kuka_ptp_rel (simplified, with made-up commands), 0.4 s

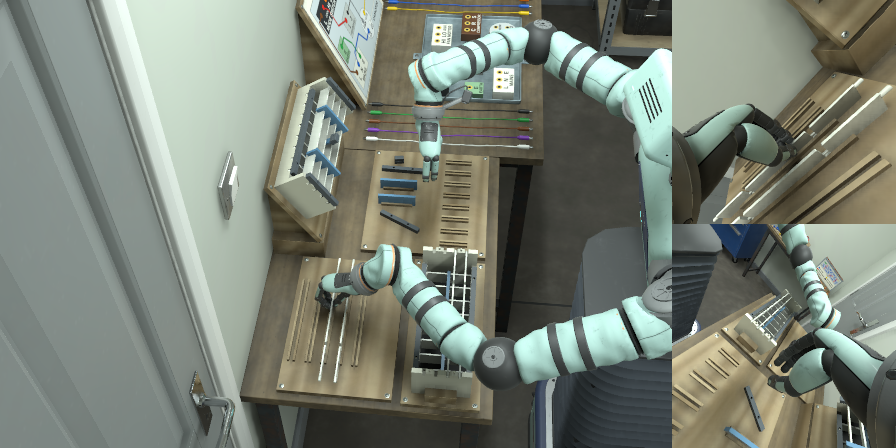R joints 77 66 -50 95 140 -88 -21, 519 -171 172, 0 0 -100, -1 100 0, 14, tips 12 26 104, 18 53 106, 3 53 105. L joints 74 28 -56 69 45 -73 80, 702 74 24, 18 0 -98, -98 0 -18, 0, tips 13 -34 104, 18 -43 105, 4 -44 104. Torso joints 182. Base. Camera 462 1104 1523, 13 -63 -76, -99 -14 -6

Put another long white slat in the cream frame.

R: PTP_REL {A1 -0.01, A2 0.04, A3 0.01, A4 0.08, A5 -0.01, A6 0.03, A7 0.02}
L: PTP_REL {A1 0.53, A2 0.68, A3 0.79, A4 1.49, A5 1.35, A6 -1.93, A7 0.11}
L: SET_thumb({thumb_x 0.2, thumb_y 0.1, thumb_z 1.0})
L: SET_middle({middle_x 0.0, middle_y 1.3, middle_z 0.2})
